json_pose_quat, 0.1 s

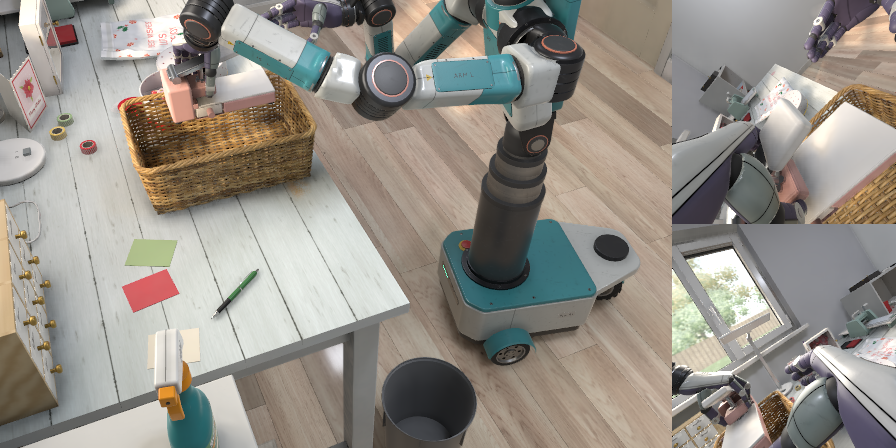R 559 -63 988, 68 70 -21, 73 -64 22, 93, tips 15 -10 122, 21 103 119, 4 105 123, -13 105 119, -28 101 98. L 733 62 961, 12 3 -99, -19 98 0, 47, tips 16 -17 122, 20 -78 123, 4 -79 122, -12 -79 120, -28 -96 102. Camera 662 1209 1670, -11 -70 -70, -99 17 -1
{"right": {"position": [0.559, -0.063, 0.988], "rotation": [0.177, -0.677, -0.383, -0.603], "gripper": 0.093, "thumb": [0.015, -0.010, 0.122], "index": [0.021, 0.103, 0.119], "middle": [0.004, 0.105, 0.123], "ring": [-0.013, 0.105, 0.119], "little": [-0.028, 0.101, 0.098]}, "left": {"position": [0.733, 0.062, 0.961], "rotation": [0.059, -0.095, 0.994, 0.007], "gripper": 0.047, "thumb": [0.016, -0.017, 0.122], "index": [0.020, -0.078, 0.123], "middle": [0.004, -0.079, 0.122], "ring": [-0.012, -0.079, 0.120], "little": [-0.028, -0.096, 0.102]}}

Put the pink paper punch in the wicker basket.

{"right": {"position": [0.561, -0.061, 0.988], "rotation": [0.177, -0.677, -0.384, -0.603]}, "left": {"position": [0.733, 0.063, 0.965], "rotation": [0.059, -0.096, 0.994, 0.007], "gripper": 0.032, "thumb": [0.014, -0.045, 0.113], "index": [0.020, -0.060, 0.120], "middle": [0.004, -0.075, 0.121], "ring": [-0.012, -0.075, 0.119], "little": [-0.027, -0.093, 0.103]}}
